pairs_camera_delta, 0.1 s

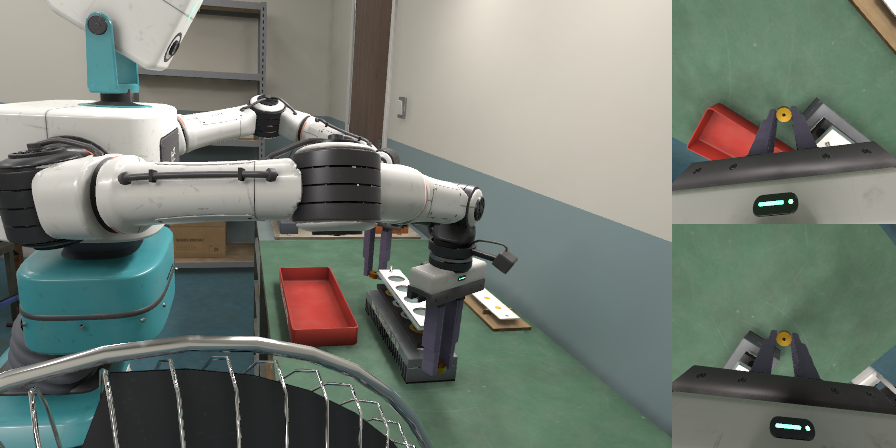R 162 220 797, -6 96 26, -78 12 -62, 27. L 92 113 1179, -5 97 26, 83 19 -53, 26. Base. Camera 483, 5 -96 -26

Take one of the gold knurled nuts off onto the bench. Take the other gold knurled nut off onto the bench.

R: position x=-1 y=+32 z=+6 rotation rx=-0.2 ry=+2.9 rz=+0.8 grip=-6 | L: position x=-2 y=+30 z=+11 rotation rx=-0.2 ry=+3.4 rz=+0.9 grip=-5 | base forward=+0 left=+0 turn_left=+0.0
